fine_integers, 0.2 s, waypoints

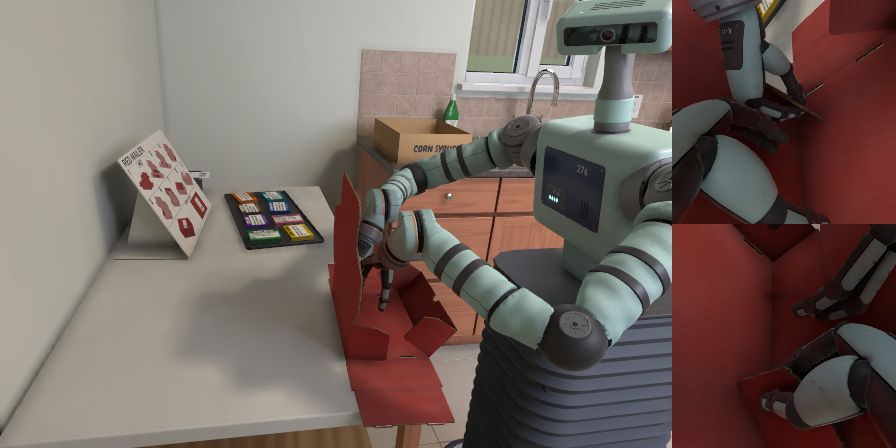R 525 -84 840, 14 -11 -98, 62 79 1, 0, tips 15 35 104, 18 46 105, 6 43 104. L 509 13 878, 13 5 -99, -40 92 -1, 64, tips 12 -1 104, 18 -78 105, 3 -78 105. Base. Camera 748 828 1359, -18 -91 -36, -98 18 5
52549,-8423,83981,9716,28048,-779,0,1470,3543,10363,1831,4561,10521,599,4281,10388,50928,1292,87759,-6198,29401,280,6427,1237,-93,10435,1769,-7776,10531,347,-7783,10492,0,0,0

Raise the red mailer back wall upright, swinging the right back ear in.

52683,-8665,82864,9717,28121,-903,0,1734,6660,8458,1542,2352,9311,448,3301,9884,51612,-43,92191,-5573,28488,220,5314,1239,-736,10432,1772,-7261,10532,353,-7206,10515,-21,-11,-1
